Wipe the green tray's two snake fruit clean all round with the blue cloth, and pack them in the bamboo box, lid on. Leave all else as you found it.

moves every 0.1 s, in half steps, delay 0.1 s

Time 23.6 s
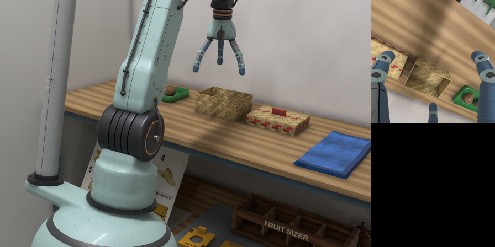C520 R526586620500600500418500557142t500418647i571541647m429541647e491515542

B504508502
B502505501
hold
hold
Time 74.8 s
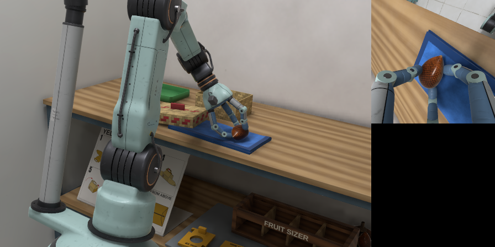C520 R542625581558576470442564551042t500470646i525513646m475513646e485532531

R512508498468508482500
R512506498472506484500
R510506498478504488500
R504504498488504494500
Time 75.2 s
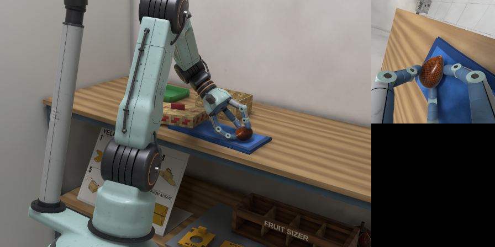C520 R545626581565559452454581537042t500470646i525513646m475513646e488537544

R500502500496502498500
R500500500
Rt500512495i493492496
hold
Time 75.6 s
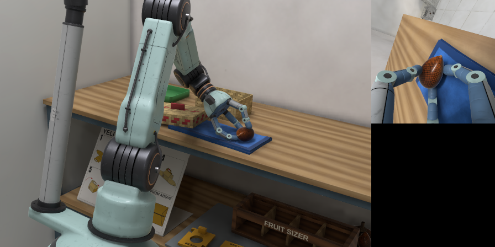C520 R545626580565556449456583535042t500470646i525513646m475513646e489537545

hold
Rt500506498i496496498m504496498
Rt500500501i500500501m500500501
Rt500498500i502501500m498501500
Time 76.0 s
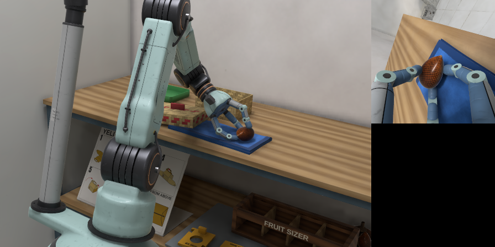C520 R545626580565556449456583535044t500469646i526513646m474514646e489537545

Rt500496500i503502500m496502500
Rt500490500i510506500m490506500
Rt500484500i514509500m487508500
Rt500489500i511507500
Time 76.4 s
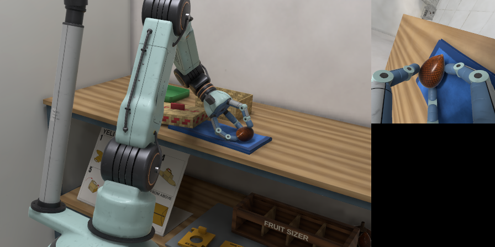C520 R545626580565556449456583535062t500459646i533518646m467518646e489537545

Rt500495500i507505500m493505500
Ri505504500m495505500
Rm495505500
R494488504504500504500i505504500
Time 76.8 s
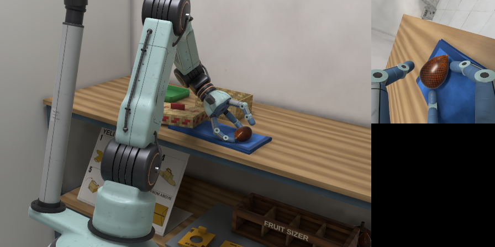C520 R545626580565556449456583535073t500454646i538521646m462521646e489537545

R482466514512498514500i505504500m495505500
R482460510522498526500i503503500
R496472496534498536500i499500500m500499500
R510484488542498540500m502498500
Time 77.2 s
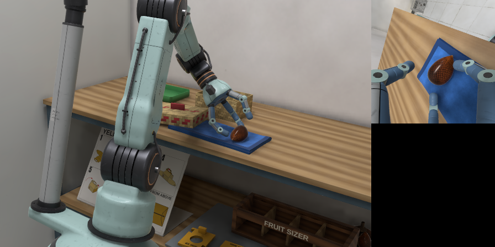C520 R542620582554575461441566546080t500454646i542525646m458525646e485533533

R512490484544496542500i498498500
R512492484546494542500
R514492484546496542500
R514492484546496542500
